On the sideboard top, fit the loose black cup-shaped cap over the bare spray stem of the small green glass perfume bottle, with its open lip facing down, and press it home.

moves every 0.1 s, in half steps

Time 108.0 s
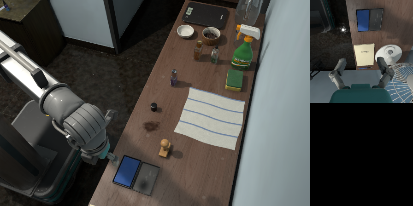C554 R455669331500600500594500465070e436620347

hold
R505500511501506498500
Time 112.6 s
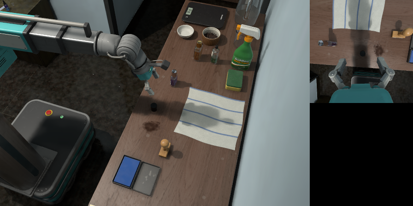C554 R491695414540591490476500403070e447652424

R500552500e500542500
R500552500e500542500
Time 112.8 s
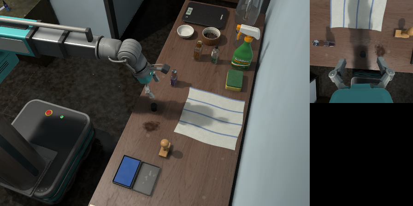C554 R491701414541591490476500403070e447657424

R500552500e500542500
R500554500e502542501
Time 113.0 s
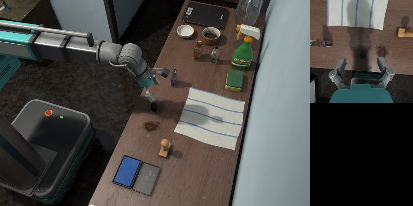C554 R491706414541591490476500403070e447662424

R500554500e500542500
R500552500e500542500
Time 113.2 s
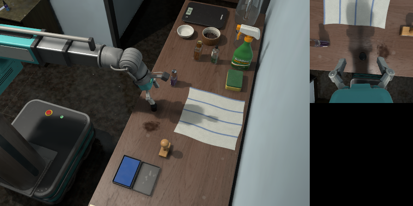C554 R491711414540591490476500403070e447667424

R500550500e500542500
R499544502e497544501
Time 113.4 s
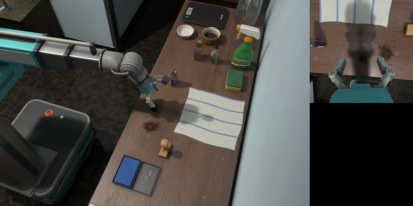C554 R491716414541591490476500403070e447672424

R500534500e494536501
R500520500e497522501
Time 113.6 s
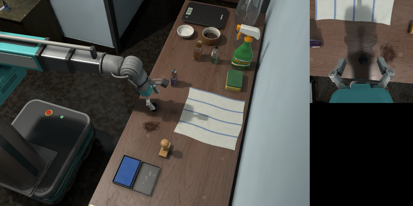C554 R491720414542590490476500403070e446676425

R500508500e500508500
hold
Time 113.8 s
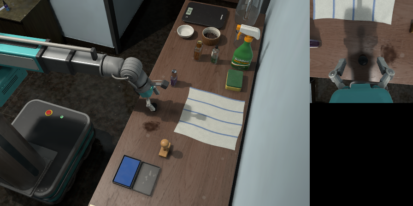C554 R491721414542590490476500403070e446677425

hold
R496498499500500500483
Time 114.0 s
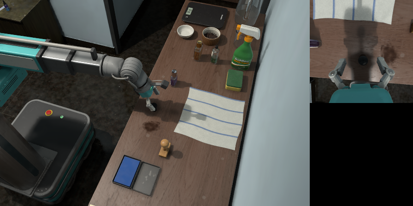C554 R491721414542590490476500403070e446677425

R491500499
R490500498
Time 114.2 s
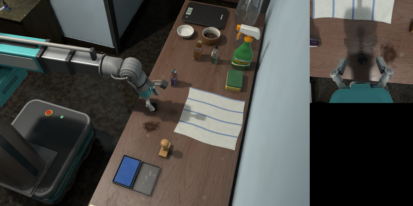C554 R490721414542590490476500403064e445677424

hold
R498500499
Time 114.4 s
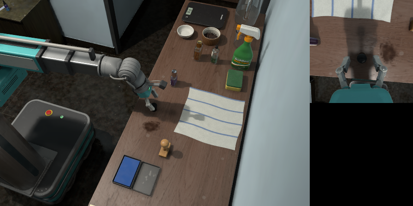C554 R490721414542590490476500403053e445677424

hold
hold
R500504500
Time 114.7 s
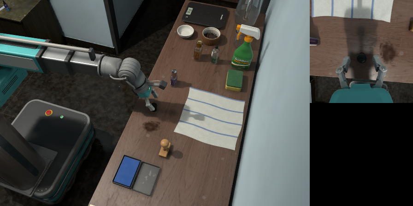C554 R490721414542590490476500403053e445677424

R500518500e498518499
R500532500e498532499
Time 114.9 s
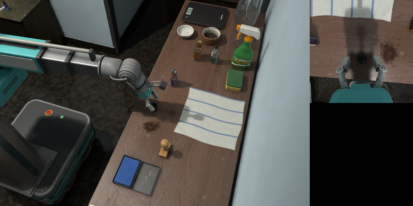C554 R489723414542590490476500403053e445679424

R500538500e498538499
R500532500e500532500
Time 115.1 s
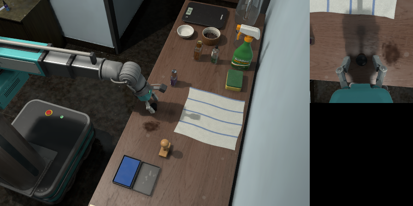C554 R490727414542590490476500403053e445683424

R500516500e500518500
hold
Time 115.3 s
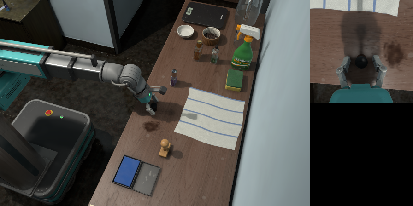C554 R490730414542590490476500403053e445685424

hold
R500500500500500500460
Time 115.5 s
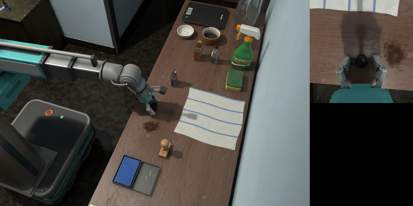C554 R490729414542590490476500403053e445685424

R500500500500500500460
R500500500500500500460
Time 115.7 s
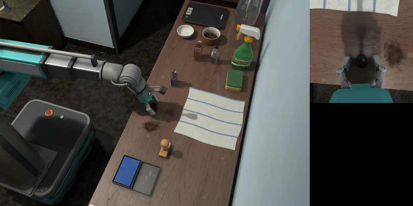C554 R489729414542590490476500403049e445685424

R500500500500500500460
R500500500500500500460
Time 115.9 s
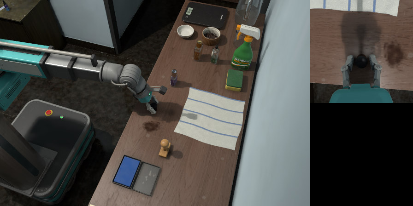C554 R490729414542590490476500403033e445685424

R500500500500500500467
hold
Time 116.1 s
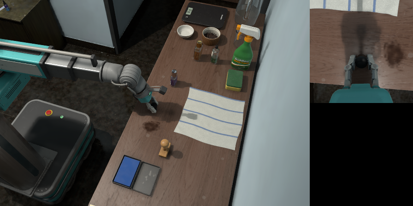C554 R490729414542590490476500403026e445685424

hold
hold
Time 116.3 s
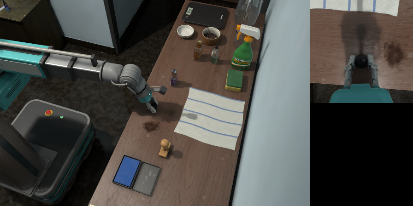C554 R490729414542590490476500403026e445685424

hold
R500498500
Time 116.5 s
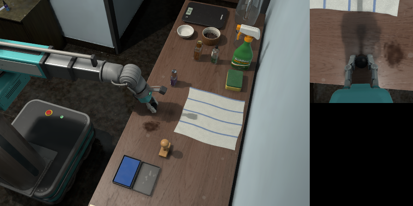C554 R490729414542590490476500403026e445685424

R500490500e500490500
R500474500e500476500
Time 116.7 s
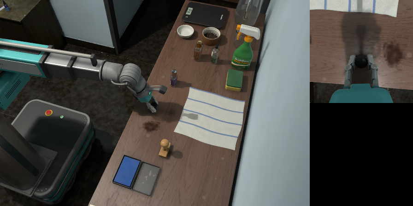C554 R490728414542590490476500403026e445684424

R500460500e498462499
R500450500e496456499
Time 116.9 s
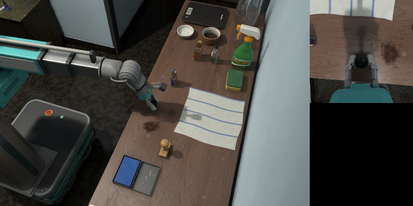C554 R490723414542590490476500403026e445680424

R500442500e492456502
R500446500e494456501
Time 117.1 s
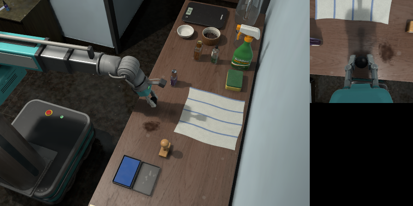C554 R490719414543590490476500403026e444675424

R500448500e497458501
R500448500e498458499
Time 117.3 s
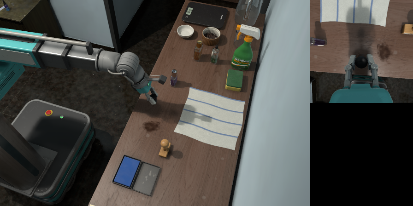C554 R490714413543590490476500403026e444670424

R500446500e497458501
R500446500e497458501
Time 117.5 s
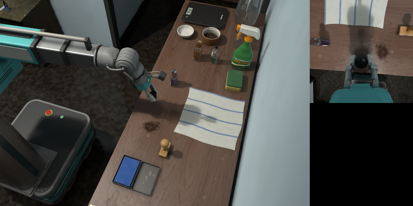C554 R489708413543590489476500403026e444665424

R500448500e497458501
R500452500e501458498
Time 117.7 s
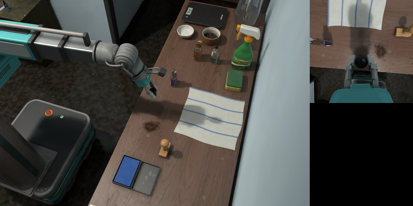C554 R489703413543590490476500403026e444660424

R500464500e506462499
R500482500e503480499
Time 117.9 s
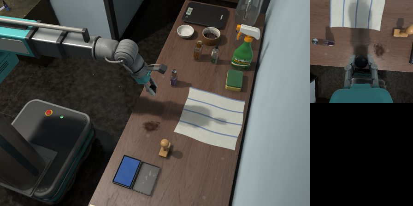C554 R489699413542590490476500403026e445656424

hold
hold
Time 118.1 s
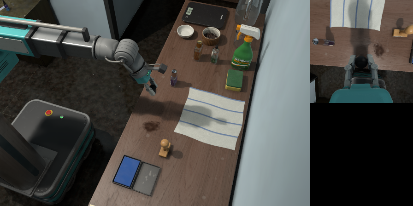C554 R489699413542590490476500403026e445655424

R517500517500498500500
R538500533500494500500
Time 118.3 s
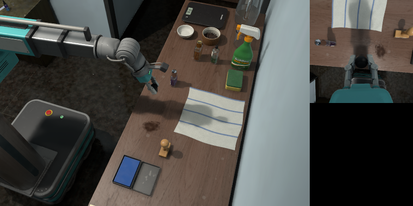C554 R492699416542590490477500403026e446655425

R558500550500492500500
R570500561500492500500
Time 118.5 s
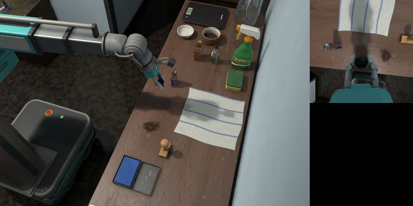C554 R497699420542590491480500402026e452655429

R574500566500490500500
R575498567500490500500
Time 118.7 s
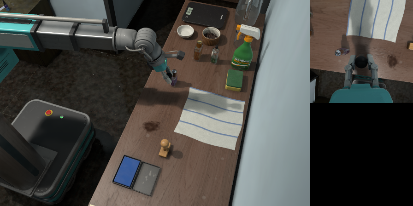C554 R505699428542590492483500401026e460655435

R574498566501490498500
R575500567501490498500
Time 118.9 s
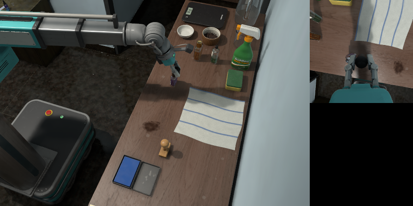C554 R513699435543590494487500401026e468655440

R575500564500490500500
R575500564500490500500
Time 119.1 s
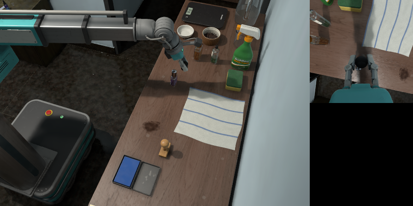C554 R524699444543590496491500400026e476655446

R575500567501490498500
R574500566501492498500
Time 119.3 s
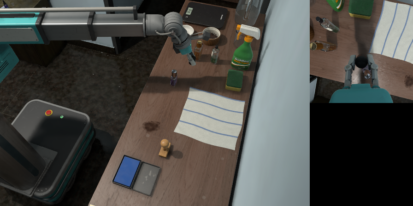C554 R532699452543590498495500400026e484655451

R574498566500490500500
R575498564500490500500
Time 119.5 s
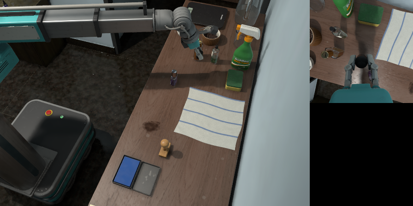C554 R540699459543590499499500400026e492655457

R575500564500490500500
R572500564500490500500
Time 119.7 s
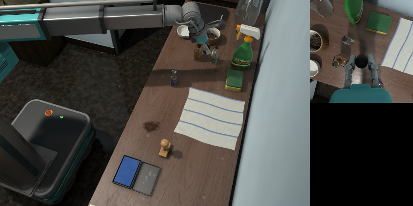C554 R549699467543590501503500400026e501655463

R565500557501492498500
R553498546501494498500
